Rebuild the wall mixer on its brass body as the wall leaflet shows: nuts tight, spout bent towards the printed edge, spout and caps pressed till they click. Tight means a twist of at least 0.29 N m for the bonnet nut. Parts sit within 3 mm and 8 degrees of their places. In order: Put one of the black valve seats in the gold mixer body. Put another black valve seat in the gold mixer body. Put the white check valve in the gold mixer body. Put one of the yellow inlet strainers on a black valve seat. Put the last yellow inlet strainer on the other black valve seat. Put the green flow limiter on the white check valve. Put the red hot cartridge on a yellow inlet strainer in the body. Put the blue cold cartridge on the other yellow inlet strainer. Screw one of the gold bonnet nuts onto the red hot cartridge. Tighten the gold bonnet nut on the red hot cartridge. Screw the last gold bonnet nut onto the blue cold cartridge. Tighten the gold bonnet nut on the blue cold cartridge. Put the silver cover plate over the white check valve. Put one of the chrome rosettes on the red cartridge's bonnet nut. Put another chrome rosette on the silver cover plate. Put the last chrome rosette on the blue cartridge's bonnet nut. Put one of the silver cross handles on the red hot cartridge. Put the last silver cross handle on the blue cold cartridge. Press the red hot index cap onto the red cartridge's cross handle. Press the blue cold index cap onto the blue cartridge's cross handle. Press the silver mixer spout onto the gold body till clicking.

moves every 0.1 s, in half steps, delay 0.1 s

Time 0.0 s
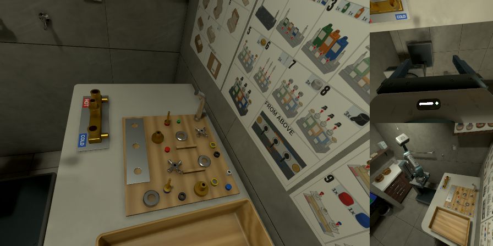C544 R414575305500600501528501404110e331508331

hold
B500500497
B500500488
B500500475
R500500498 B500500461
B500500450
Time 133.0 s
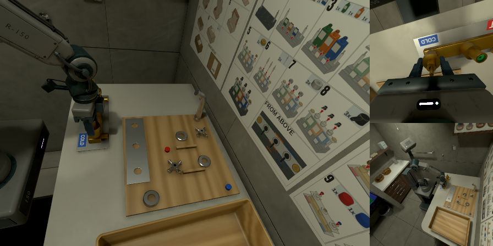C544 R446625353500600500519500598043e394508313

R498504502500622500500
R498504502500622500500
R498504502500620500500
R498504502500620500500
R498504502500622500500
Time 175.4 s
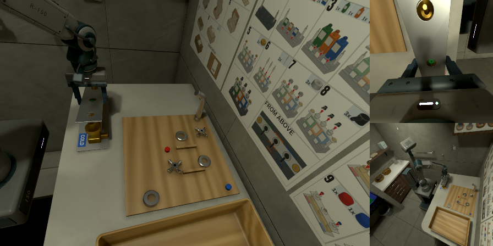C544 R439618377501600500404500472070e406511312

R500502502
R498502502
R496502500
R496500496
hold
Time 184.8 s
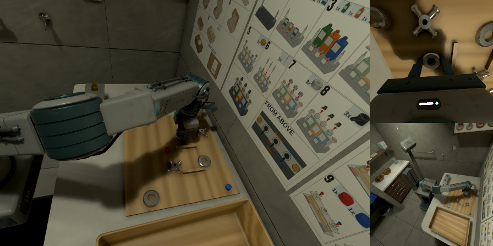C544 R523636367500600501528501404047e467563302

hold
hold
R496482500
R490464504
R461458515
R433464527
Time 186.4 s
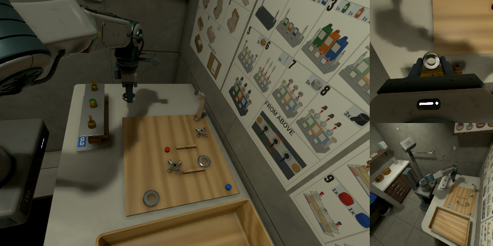C544 R462612390501600501528501404047e445532306

R388462544
R390464542
R402468538
R419478531
R449498520
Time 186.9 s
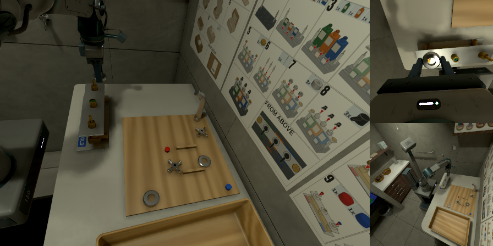C544 R436604400500600501528500404047e435524314

R474514511
R492516504
R498506500
hold
hold
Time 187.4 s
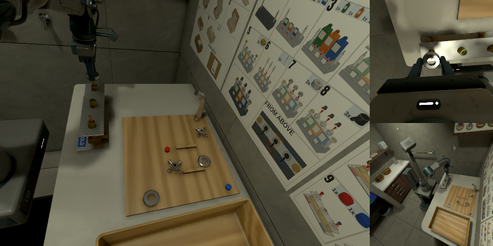C544 R432606401500600501528501404047e435524316

R500516500
R500534498
R500542498
R500540498
R500532498e516512509
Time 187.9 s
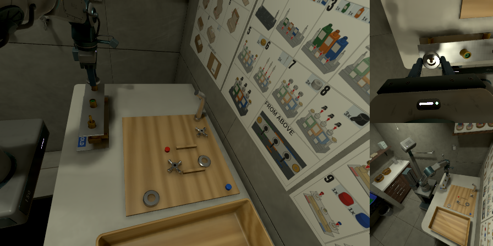C544 R432614401500600501528501404047e437525318

R500522500
R500522498
R500524498
R500520500
R500514500
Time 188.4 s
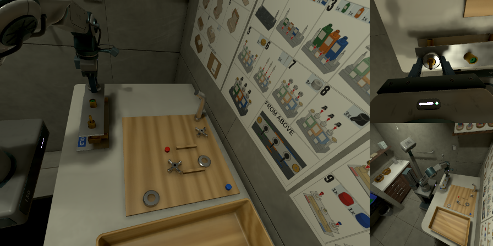C544 R432620401500600501528501404047e440527320

hold
hold
hold
R500500500498500500511
hold
R500500500500500500500
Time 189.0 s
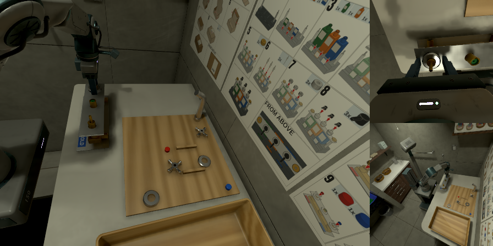C544 R432621401500600500528500404058e440528321

hold
R500490500
R500472500
R502446496
R508424488
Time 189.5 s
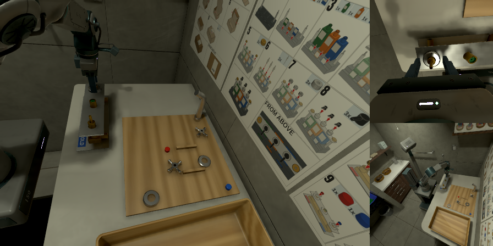C544 R432615401500600500528500404058e438526318

R523426467e482486447
R547446436e489496424
R564478410e498506408
R570508399e502516406
R570526397500500502503e504522408
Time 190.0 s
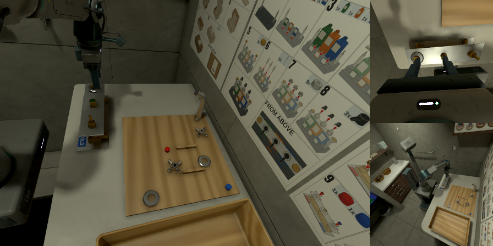C544 R445604384500600501528501404058e435525298

R570532397e503526412
R572530397498500500500e501528416
R572530397e497532422
R570530397e493532426
R570530397e493534430
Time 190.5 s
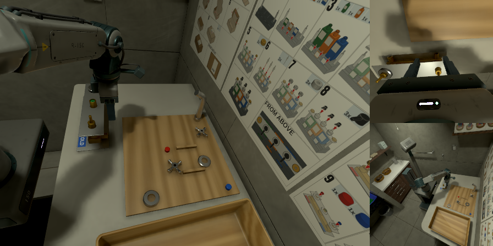C544 R464612357500600500528501404061e435534276

R570530399e493536434
R570532399e492536440
R570532399498500500503e492536444
R572530399e494538450
R570530399e496540454
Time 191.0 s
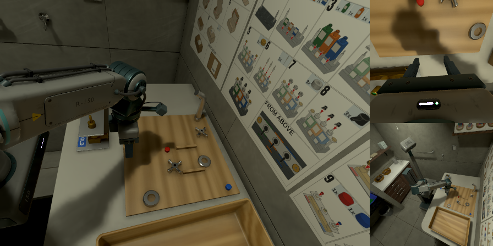C544 R483620330500600500528500404064e433544260

R570530399
R564528406
R555524420
R542518440
R532512457
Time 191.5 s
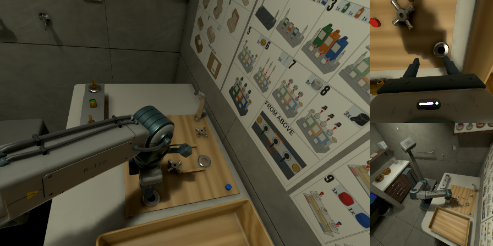C544 R498627308500600500528500404064e433552252

R519508473
hold
hold
hold
hold
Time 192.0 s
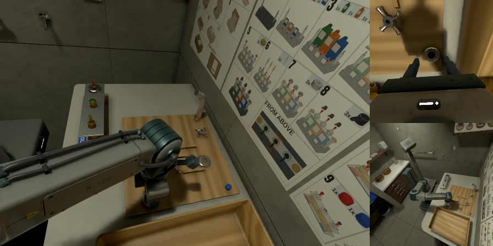C544 R501628304500600500528500404064e433553251

R506518500e510518494
R512534498502500500500e516528493
R512544498
R504540500
R500528502
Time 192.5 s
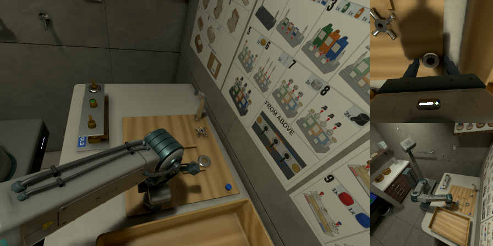C544 R503636304500600501528501404064e436558250

R500518500
R500512500500500502479
hold
R502502500500500500506
hold
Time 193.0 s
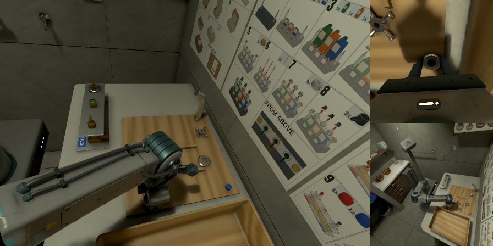C544 R503636304500600501528501404052e437559250

R502502500
hold
hold
R500502500500500500512
hold
R500500500
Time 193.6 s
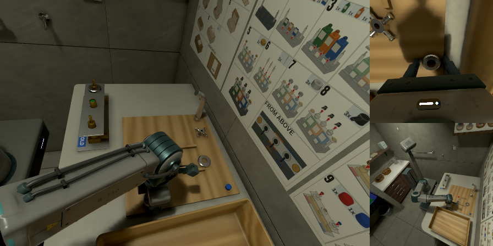C544 R503636304500600501528501404064e437559250

R500486500
R500466500
R496458502
R492462504
R492478504
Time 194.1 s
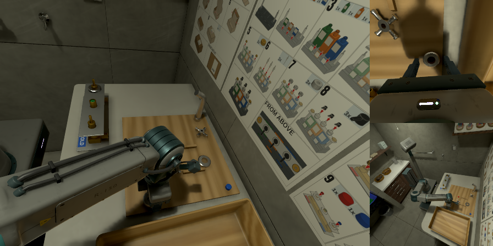C544 R502629304500600501528500404064e434555251

R496492502
hold
hold
R504516498
R506534496
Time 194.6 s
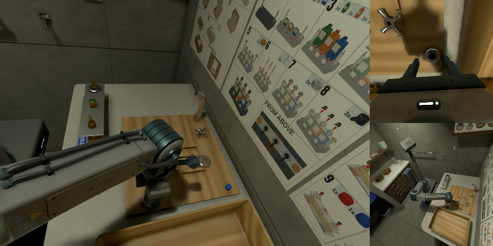C544 R502629304500600501528500404064e434555251

R506542496500500502500
R502540498
R500528500
R500518500
R500514500500500500479
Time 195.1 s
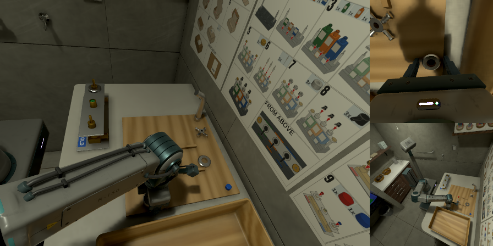C544 R503636304500600501528501404064e437558250

hold
hold
hold
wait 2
R498514506500498502518
hold
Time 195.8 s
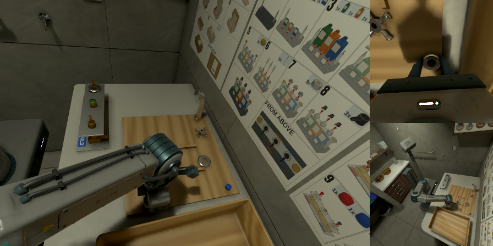C544 R503636303501600501528500404057e436558250

hold
R504500500500500500500
hold
R502502500
hold
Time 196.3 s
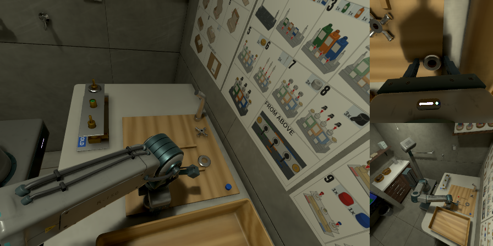C544 R503636304500600501529501404064e436558250

R498500498
R498500498498500500500
R500498498
R498496498
R494496496
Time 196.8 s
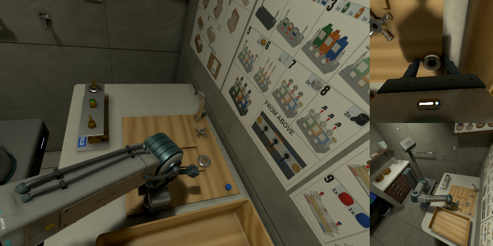C544 R503636303500600501528501404064e436558250

R490498496
hold
R498502500
R500502500500500500479
hold
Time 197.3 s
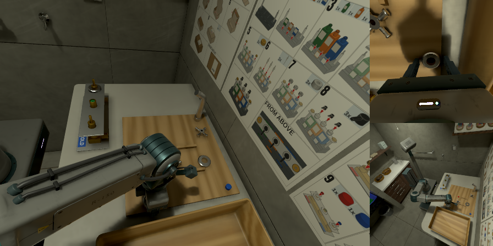C544 R502636302500600501528501404049e435557249

hold
hold
R500500502
hold
hold
R500500500
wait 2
R500484500
R498466502
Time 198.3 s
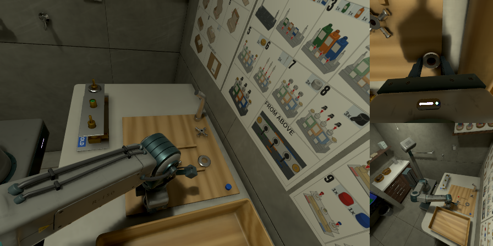C544 R502635303500600501528501404046e435557249

R483452519
R466448541
R445454566
R431464585e489460526
R422470595e493462530
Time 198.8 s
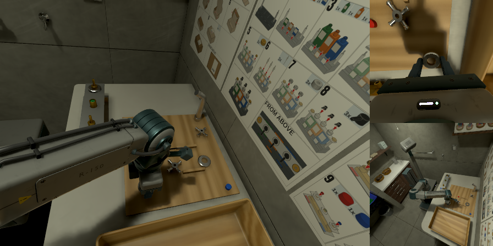C544 R493624313501600500528500404046e431547254

R420472597e495462534
R420472597e496460540
R420472597e498460546
R420472599e500460550
R420472599502502500500e502462554
